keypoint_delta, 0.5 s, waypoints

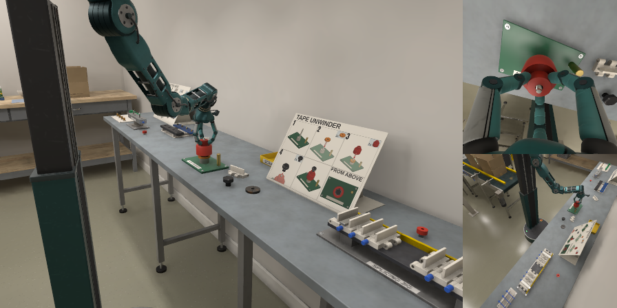R -126 402 1493, 0 100 0, 36 0 -93, 33, tips 0 -26 151, 21 12 151, -21 12 151. Base. Camera 517, 0 30 95, 100 0 0

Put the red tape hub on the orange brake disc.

R500509500505500487494500514t500523489i471485482m529480480 B500500500
